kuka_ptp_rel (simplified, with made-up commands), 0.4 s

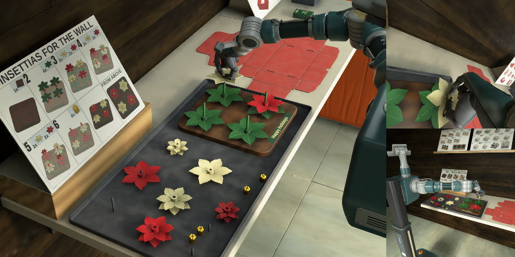R joints 90 67 -106 74 65 -48 51, 619 -504 97, -1 -1 -100, 86 -50 0, 5, tips 19 32 106, 19 59 109, 7 45 63, -10 42 56, -22 42 51. Torso joints 732. Base. Camera 32 806 955, 38 -71 -60, -88 -47 -1

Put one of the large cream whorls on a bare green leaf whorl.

PTP_REL {A1 -0.46, A2 -0.10, A3 0.10, A4 -0.35, A5 0.88, A6 1.07, A7 -1.85}
GRIP(0.0)
